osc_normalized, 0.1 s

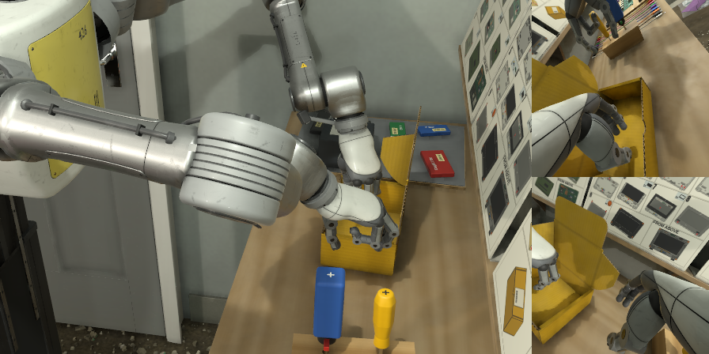R 582 58 150, 1 23 -97, 99 15 5, 55, tips 13 15 134, 25 87 135, 7 86 135, -11 44 71. L 563 293 79, -1 24 -97, -50 84 21, 30, tips 15 -28 134, 26 -74 135, 7 -73 135, -11 -43 71. Base. Camera 612 -914 880, -16 83 -53, 98 18 -1

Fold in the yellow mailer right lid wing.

[0.059, 0.000, 0.004, 0.004, 0.011, -0.083, -0.06, 0.000, 0.000, 0.000, 0.000, 0.000, 0.000, 0.000, 0.000, 0.000, 0.000, 0.000, 0.000, 0.047, 0.002, -0.047, 0.047, 0.024, -0.087, 0.43, 0.000, 0.000, 0.000, 0.000, 0.000, 0.000, 0.000, 0.000, 0.000, 0.000, 0.000, 0.000, 0.000, 0.000, 0.000]
